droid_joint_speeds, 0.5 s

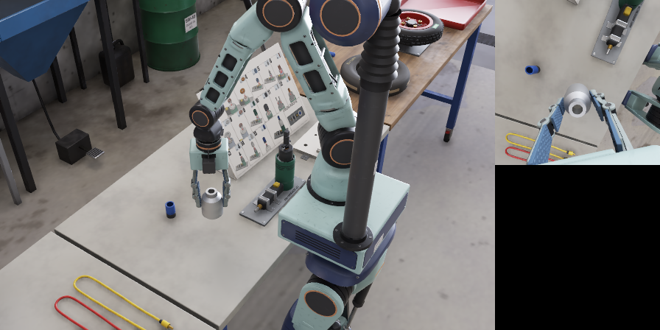R joints -35 19 -15 137 12 25 64, 333 120 970, 0 1 -100, -81 -58 -1, 58. Torso joints 447. Base. Camera -408 1020 2029, 44 -64 -63, -83 -56 -1

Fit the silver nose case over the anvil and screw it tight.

[0.58, -0.37, 0.19, 0.13, -0.27, 0.20, -1.82, 0.65, 0.000, 0.000, 0.000, 0.000]
